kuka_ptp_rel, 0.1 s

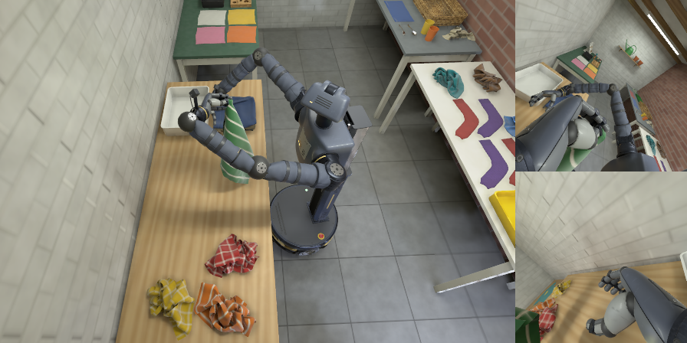R joints -53 125 11 85 48 50 127, 576 -306 261, -3 94 -34, 100 3 0, 62, tips 15 8 125, 21 86 125, 4 86 125, -13 86 121, -28 88 110. L joints 107 -3 -53 32 145 -104 30, 446 -81 629, -95 -20 -26, -25 95 17, 0, tips 10 -53 118, 22 -47 123, 3 -58 126, -13 -48 122, -28 -50 109. Torso joints 708. Base. Camera 481 768 1423, -9 -52 -85, -98 18 -1

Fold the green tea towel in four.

R: PTP_REL {A1 0.13, A2 -0.18, A3 -0.12, A4 0.08, A5 -0.09, A6 0.09, A7 -0.05}
R: GRIP(62.1)
L: PTP_REL {A1 -1.13, A2 0.68, A3 0.05, A4 2.31, A5 -0.35, A6 1.05, A7 0.34}
